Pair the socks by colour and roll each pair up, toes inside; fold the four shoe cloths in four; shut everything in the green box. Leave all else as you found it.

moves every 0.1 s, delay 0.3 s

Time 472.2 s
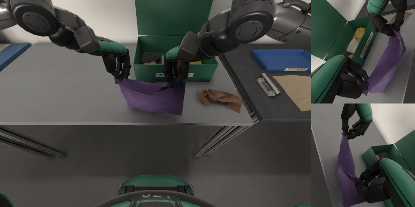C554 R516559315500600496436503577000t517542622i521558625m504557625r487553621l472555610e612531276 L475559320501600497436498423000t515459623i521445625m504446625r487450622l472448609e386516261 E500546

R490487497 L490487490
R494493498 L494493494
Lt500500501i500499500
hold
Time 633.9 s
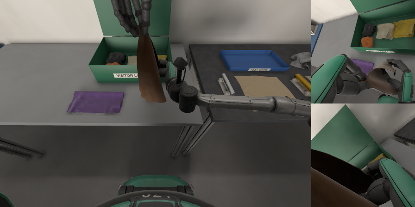C554 R496570347414521547548500588027t515526624i521568625m504567625r487568621l473570609e605550279 L496530330514597478568475431000t515460626i520449626m505452625r487453622l473452609e432485282 E500546

hold
hold
hold
hold
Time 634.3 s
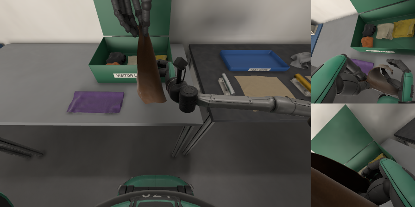C554 R496570347414521547548500588027t515526624i521568625m504567625r487568621l473570609e605550279 L496530330514597478568475431000t515460626i520449626m505452625r487453622l473452609e432485282 E500546

hold
hold
hold
hold
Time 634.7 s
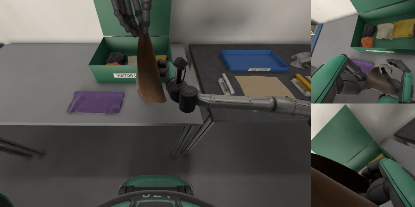C554 R496570347414521547548500588027t515526624i521568625m504567625r487568621l473570609e605550279 L496530330514597478568475431000t515460626i520449626m505452625r487453622l473452609e432485282 E500546

hold
hold
hold
hold
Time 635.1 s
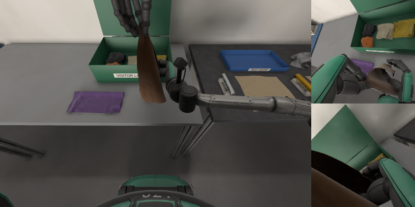C554 R496570347414521547548500588027t515526624i521568625m504567625r487568621l473570609e605550279 L496530330514597478568475431000t515460626i520449626m505452625r487453622l473452609e432485282 E500546

hold
hold
hold
hold
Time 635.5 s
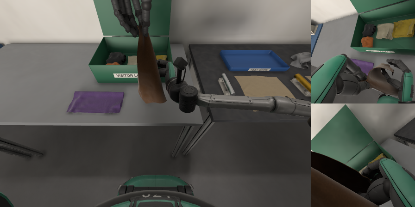C554 R496570347414521547548500588027t515526624i521568625m504567625r487568621l473570609e605550279 L496530330514597478568475431000t515460626i520449626m505452625r487453622l473452609e432485282 E500546

hold
hold
hold
hold
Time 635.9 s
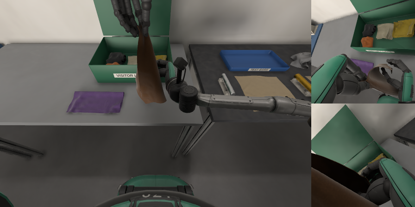C554 R496570347414521547548500588027t515526624i521568625m504567625r487568621l473570609e605550279 L496530330514597478568475431000t515460626i520449626m505452625r487453622l473452609e432485282 E500546

hold
hold
hold
hold
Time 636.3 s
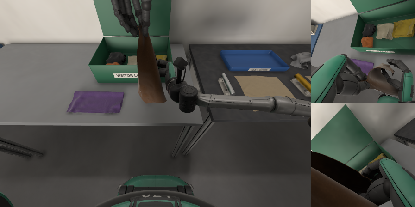C554 R496570347414521547548500588027t515526624i521568625m504567625r487568621l473570609e605550279 L496530330514597478568475431000t515460626i520449626m505452625r487453622l473452609e432485282 E500546

hold
hold
hold
hold
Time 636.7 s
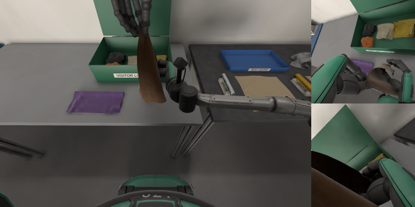C554 R496570347414521547548500588027t515526624i521568625m504567625r487568621l473570609e605550279 L496530330514597478568475431000t515460626i520449626m505452625r487453622l473452609e432485282 E500546

hold
hold
hold
hold
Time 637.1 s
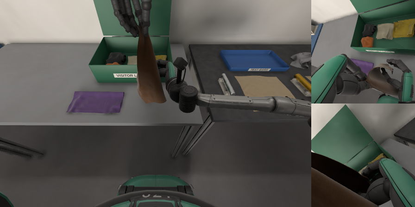C554 R496570347414521547548500588027t515526624i521568625m504567625r487568621l473570609e605550279 L496530330514597478568475431000t515460626i520449626m505452625r487453622l473452609e432485282 E500546

hold
R502499498t500502500r500496500l500496500
R504499497t500506499i500497500m500499500r500495500l500495500
R506500496t500500501i500501500m500500501r500498500l500497500
R506500495t500504500i500498500m500499500r500497500l500497500
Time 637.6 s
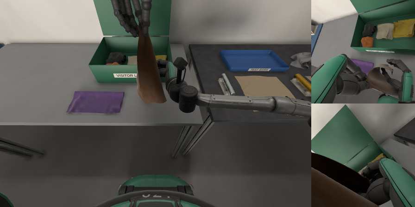C554 R496570347414521547548500588027t515526624i521568625m504567625r487568621l473570609e605550279 L496530330514597478568475431000t515460626i520449626m505452625r487453622l473452609e432485282 E500546

R506500495t500500501m500498500r500501500l500501500
R505500496t500503499r500497500l500497500
Rt501508498i500495499m500497499r500497500
R501499499t500502500i500499500m500499500r500499500l500499500
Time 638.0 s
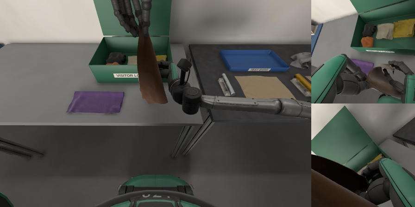C554 R499570345414521547548500588023t515529624i521567625m504567625r487563621l473565609e607549277 L496530330514597478568475431000t515460626i520449626m505452625r487453622l473452609e432485282 E500546

Rt500504499i500498499r500499500l500499500
Rt500507498i500497499m500498499r500499500
Rt500505499i500498500r500498500l500498500
Rt500501500i500500501m500499500
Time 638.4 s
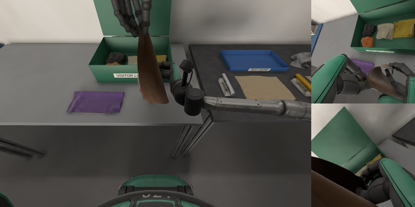C554 R500570345414521547548500588015t516534624i521563625m504564625r487561621l473563609e608549276 L496530330514597478568475431000t515460626i520449626m505452625r487453622l473452609e432485282 E500546

Rt500497501
Rt499491502i500503501m500502501r500505500l499505500
Ri500502500
hold
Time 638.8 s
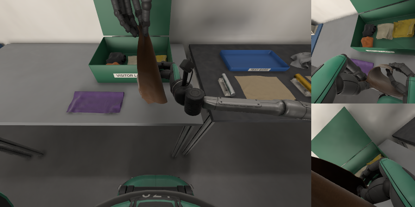C554 R500570345414521547548500588010t516537623i521562625m504563625r487560621l473562609e608549276 L496530330514597478568475431000t515460626i520449626m505452625r487453622l473452609e432485282 E500546

hold
R500500500
hold
hold
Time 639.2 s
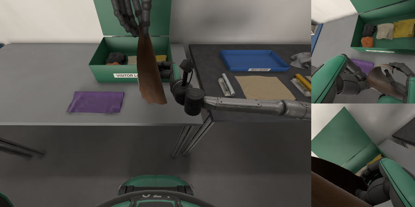C554 R500570345414521547548500588019t515530624i521564625m504564625r487565621l472567609e608549276 L496530330514597478568475431000t515460626i520449626m505452625r487453622l473452609e432485282 E500546

hold
R501499498t501501500i500499500m500499500r500499500l500499500
R503499497t501505499r500495500l500495500
R504499496t501510497i500496499m500498499
R504499496t501514496i500494498m500497499r500496500l500496500
Rt501511497m500497499
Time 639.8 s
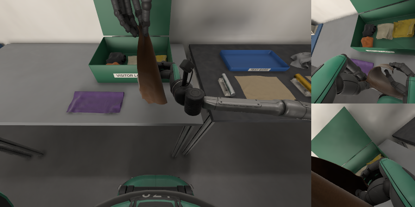C554 R500570344414521547548500588019t515530624i521564625m504564625r487564621l472566609e609549275 L496530330514597478568475431000t515460626i520449626m505452625r487453622l473452609e432485282 E500546

hold
R500500500t500503499i500498500m500498500r500499500l500499500
Rt500503499r500498500l500498500
Ri500497500
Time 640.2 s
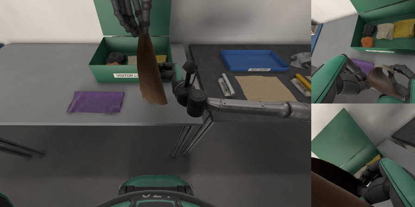C554 R502570343414521547548500588002t516543621i521558623m504561624r487560621l472562609e610549275 L496530330514597478568475431000t515460626i520449626m505452625r487453622l473452609e432485283 E500546

Rt500503499m500498499r500498500l500498500
hold
Rt500504499i500497499
Rm500499500l500499500
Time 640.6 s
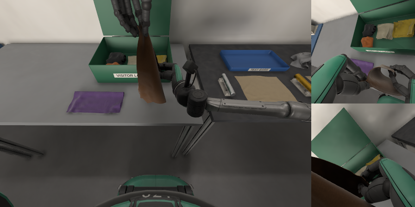C554 R502570343414521547548500588000t516544621i521558624m504559624r487558622l472560609e610549275 L496530330514597478568475431000t515460626i520449626m505452625r487453622l473452609e432485282 E500546

Rr500499500
Ri499496499
Rt500504499m500499500l500499500
hold
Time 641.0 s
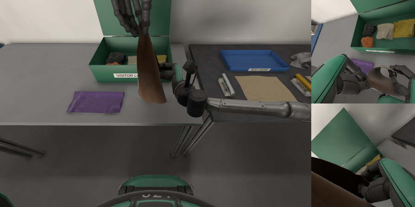C554 R502570343414521547548500588000t516545621i521558624m504558623r487557621l472559609e610549275 L496530330514597478568475431000t515460626i520449626m505452625r487453622l473452609e432485282 E500546

Rr500499500
Rt501505498i500495498m500499500l500499500
hold
hold
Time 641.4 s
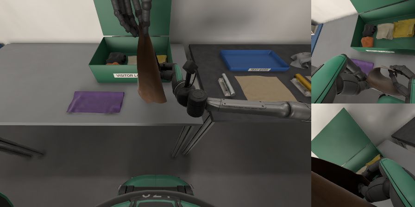C554 R502570343414521547548500588000t516545621i520558625m504557624r487556621l472557609e610549275 L496530330514597478568475431000t515460626i520449626m505452625r487453622l473452609e432485282 E500546

hold
R500499500500499500500
R502499499499494499500 L499500499501502500500
R505498499499489498500e512484493 L498500498501503500500
R507497499499487498500e514477493 L498499497501503501500
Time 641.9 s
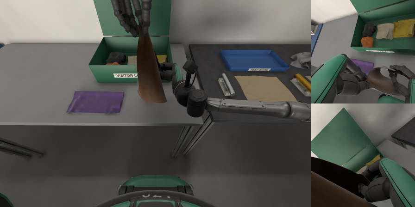C554 R502570343414521547548500588000t516545621i521558624m504557624r487555621l472557609e610549275 L496530330514597478568475431000t515460626i520449626m505452625r487453622l473452609e432485282 E500546

R507496499499487498500e513477492 L499499497501504501500
R508496498499487498500e512482490 L499499497501505500500
R508496498500486498500e511485489 L498499497502505500500
R508496497500486497500e509485491 L497500496502505501500
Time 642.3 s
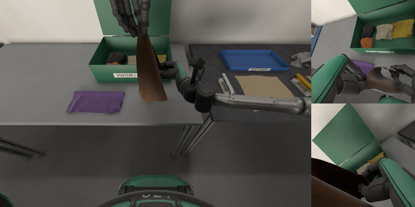C554 R503569342409524533534500594000t516545621i521558624m504557624r487555621l472557609e615540271 L495529329512597479565476428000t515460626i520449626m505452625r487453622l473452609e430485282 E500546

R509494497500487497500e507485492 L497499496501505501500
R509495497499487498500e507487492 L497500496501506500500
R509493497500486498500e506490492 L497499497502506500500
R510493496500486497500 L497500496502506501500
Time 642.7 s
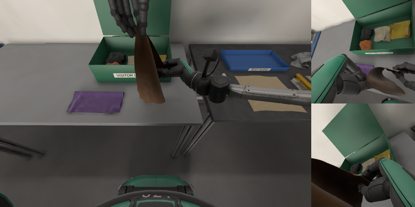C554 R507567341405528514514500599000t516545621i521558624m504557624r487555621l472557609e619534267 L494529328510598481559479422000t515460626i520449626m505452625r487453622l473452609e427485281 E500546

R510493495500487497500 L497500495502506501500
R510493494500487498500 L497500496502507500500
R510492495500486498500e504510493 L497499496502507500500
R510491495501486498500e502512495 L497500495501507500500
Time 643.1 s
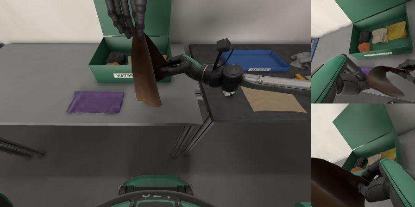C554 R510566339405531497497500600000t516545621i521558624m504557624r487555621l472557609e621532265 L493530327508598482553481418000t515460626i520449626m505452625r487453622l473452609e425485280 E500546

R510491494501487497500e501508497 L497500495502507500500
R510490493502491495500e502503495 L497500496502507500500
R510491492502494493500e505496492 L496501495502507500500
R509491490503498490500e505488492 L496502494502508500500
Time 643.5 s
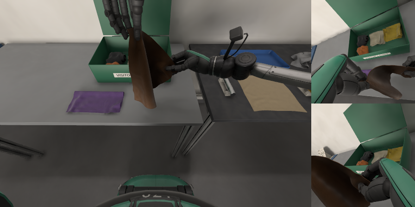C554 R516562335409535476475500597000t516545621i521558624m504557624r487555621l472557609e623535262 L491529325506599484543484411000t514460626i520449626m505452625r487453622l473452609e420486278 E500546

R508491490504501488500 L497504495502508500500
R508491490504502488500 L497505495502508500500
R509492490504501488500 L497506495502507500500
R508493490504501487500 L496507495502507500500
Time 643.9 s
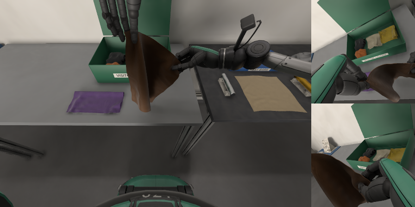C554 R520559332416547472468500595000t516545621i521558624m504557624r487555621l472557609e625531258 L490530323504599487533487407000t514461626i520449626m505452625r487453622l473452609e415487276 E500546

R507493490504502487500 L496507495502507500500
R507493491503502487500 L496507495502508499500
R506493491503502487500 L497507495502508499500
R505493491504502487500 L497507495502507499500
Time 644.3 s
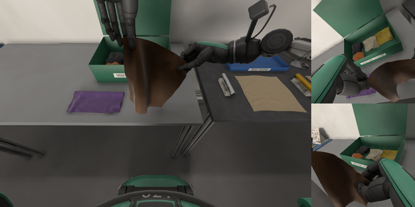C554 R524557328424561477471500596000t516545621i521559624m504557624r487555621l472557609e626527255 L488533322503599490524490403000t514461626i520449626m505452625r487453622l473452609e412489275 E500546

R505493491504502487500 L497507496502507500500
R504493491503501487500 L496507496502507500500
R503493491502501487500 L496507496502506499500
R502494492503502487500 L496507496502506499500e490504493
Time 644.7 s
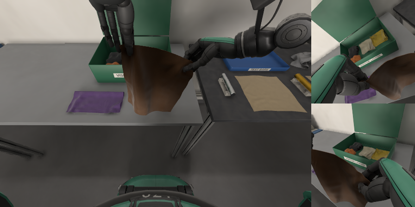C554 R527554325437576483474500597000t516545621i521559624m504557624r487555621l472557609e628524252 L487536320503600493513492401000t514461626i520449626m505451625r487453622l473452609e407492273 E500546

R502494492503502487500 L497507495501506499500
R502494492503502487500 L497507496501506499500
R501494493503502487500e495486507 L497507496502506500500
R500494494502502487500e494486510 L498507496502506500500
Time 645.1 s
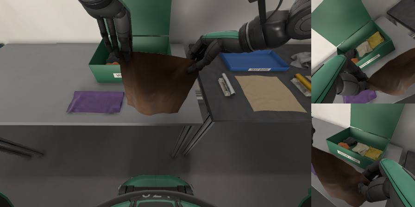C554 R530552321454588490478500597000t516545621i521559624m504557624r487555621l472557609e627520253 L485539318503600496502496400000t514461626i520449626m505451625r487453622l473452609e401495270 E500546

R499494494502501487500e493488512 L498506497501505499500
R499496494502502487500e491487513 L497506497501505499500
R499495495502502487500 L497505497501504499500
R499496495502502487500 L498505497501504499500
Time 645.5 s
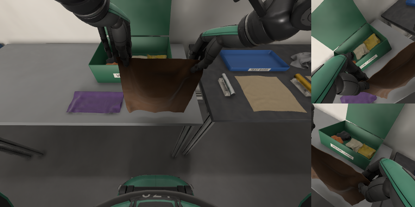C554 R531550318471596494481500598000t516545621i521559624m504557624r487555621l472557609e624515257 L484543316504600498493498400000t514461626i520449626m505451625r487453622l473452609e398498269 E500546

R499497496502502487500 L498504498501504500500
R499498498
R499499499500500497500
hold
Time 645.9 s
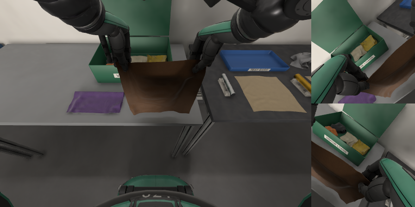C554 R531548316488599498484500599000t516546621i521559624m504557624r487555621l472557609e621511261 L483545316505600499488500401000t514461626i520449626m505451626r487453622l473452609e395500267 E500546

hold
hold
R500500500
hold
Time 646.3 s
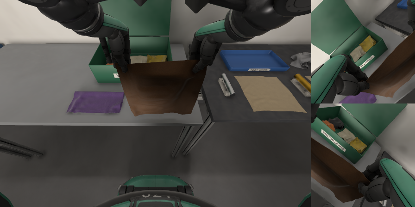C554 R531548316495600499485500599000t516546621i521559624m504557624r487555621l472557609e619508264 L483546315504600499486500401000t514461626i520449626m505451626r487453622l473452609e395501267 E500546

hold
hold
hold
L499499500
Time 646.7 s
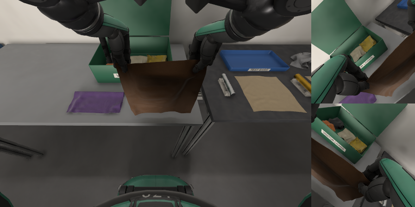C554 R531548316495600499484500599000t516546621i521559624m504557624r487555621l472557609e619508264 L483546315505600499486500401000t514461626i520449626m505451626r487453622l473452609e395500267 E500546

hold
hold
hold
hold
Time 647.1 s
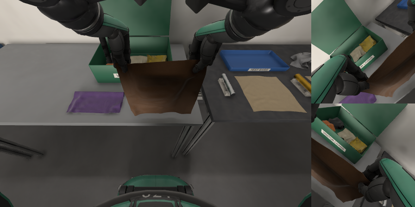C554 R531548316495600499484500599000t516546621i521559624m504557624r487555621l472557609e619508264 L483546315504600499486500401000t514461626i520449626m505451626r487453622l473452609e395500267 E500546

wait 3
R500507500 L500507499
R500514500 L500514499
R500518501 L500517501
R500518502 L500517502
R500516505 L500515505
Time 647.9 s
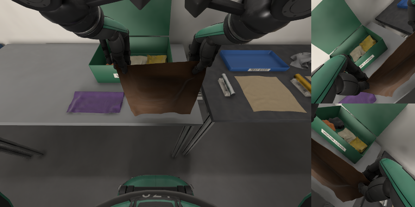C554 R531551316495600499484500599000t516546621i521559624m504557624r487555621l472557609e619510264 L483548315504600499486500401000t514461626i520449626m505451626r487453622l473452609e394502267 E500546

R500513508 L500512508
R500511513 L500509513
R500508518 L499508518
R500508522e496500507 L499508522
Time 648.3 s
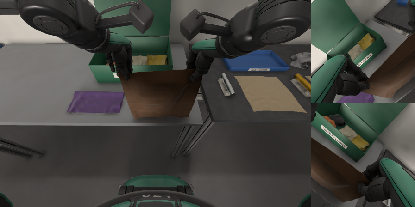C554 R531557318495600499484501599000t516546621i521559624m504557624r487555621l472557609e619512265 L483554317505600499486500401000t514461626i520449626m505451626r487453622l473452609e394504268 E500546

R500509524e494499508 L500509525e505501507
R500510526 L500511526
R500512526 L500511526
R500515526 L499515526
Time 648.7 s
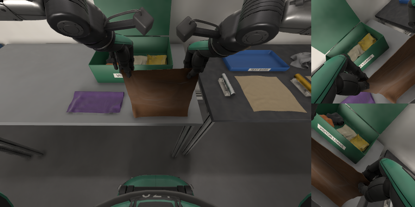C554 R531562327495600499484501599000t516546621i521559624m504557624r487555621l472557609e617512268 L483558326505600499486500401000t514461626i520449626m505451626r487453622l473452609e397505272 E500546

R500517526 L499518526
R500520527 L499519526
R500522526 L500521526e509507511
R500523525 L500523526501500500500e510507512
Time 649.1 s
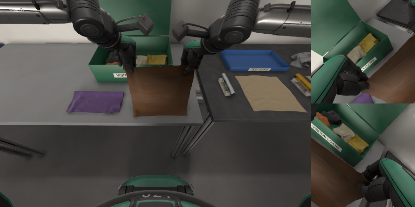C554 R531568338495600498484501599000t516546621i521559624m504557624r487555621l472557609e613515274 L483565338505600499486499401000t514461626i520449626m505451626r487453622l473452609e400508277 E500546

R500524525 L500524525
R500525523e490508511 L499525523
R500524522e490507510 L499525522
R500523520e491509509 L500524519
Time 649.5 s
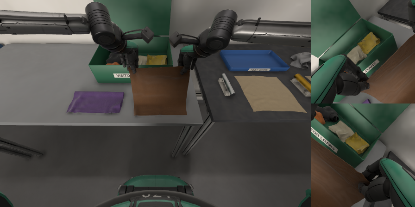C554 R531577348495600498484501599000t516546621i521559624m504557624r487555621l472557609e610518278 L483573348505600499486500401000t514461626i520449626m505451626r487453622l473452609e403511280 E500546

R501521516e492510508 L500521516
R500512510e496505504 L500512509
R500504503 L499503503
hold
